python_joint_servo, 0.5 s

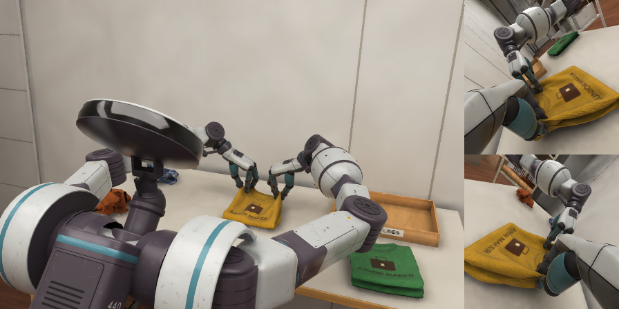R joints 123 26 -72 59 112 -70 -63, 962 -56 870, 15 13 -98, 4 99 13, 0, tips 21 43 154, 31 62 155, 6 65 154. L joints 127 29 -81 58 119 -67 -65, 967 80 869, 15 -13 -98, -6 99 -14, 0, tips 21 -43 154, 29 -63 155, 5 -63 155. Torso joints 232. Base. Camera -482 -473 1487, 88 37 -30, 40 -92 3
right.servo_j([2.142, 0.456, -1.257, 1.024, 1.947, -1.223, -1.094])
right.gripper.move(0.000)
right.move_thumb(0.021, 0.043, 0.154)
right.move_index(0.031, 0.062, 0.155)
right.move_middle(0.006, 0.065, 0.154)
left.servo_j([2.208, 0.497, -1.405, 1.018, 2.085, -1.163, -1.139])
left.gripper.move(0.000)
left.move_thumb(0.021, -0.043, 0.154)
left.move_index(0.029, -0.063, 0.155)
left.move_middle(0.005, -0.063, 0.155)
torso.move(0.232)
base.move(0.000, 0.000, 0.000)

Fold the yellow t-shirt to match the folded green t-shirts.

right.servo_j([2.167, 0.526, -1.267, 1.175, 1.916, -1.147, -1.046])
right.move_thumb(0.024, 0.067, 0.146)
right.move_index(0.029, 0.048, 0.149)
right.move_middle(0.007, 0.059, 0.151)
left.servo_j([2.238, 0.571, -1.404, 1.176, 2.030, -1.081, -1.090])
left.move_thumb(0.023, -0.067, 0.146)
left.move_index(0.029, -0.047, 0.149)
left.move_middle(0.006, -0.057, 0.152)
